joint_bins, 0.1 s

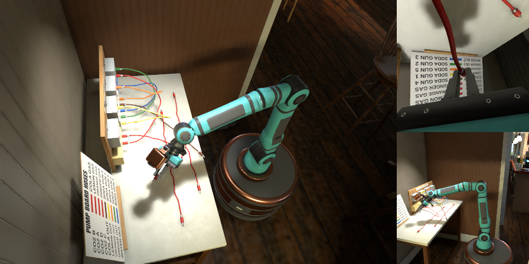R joints -5 1 105 39 36 -54, 797 146 171, 61 43 -67, -57 82 1, 13. Camera 908 648 1229, -28 -52 -81, -94 31 12

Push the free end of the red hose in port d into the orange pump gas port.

134 125 127 124 131 132 1
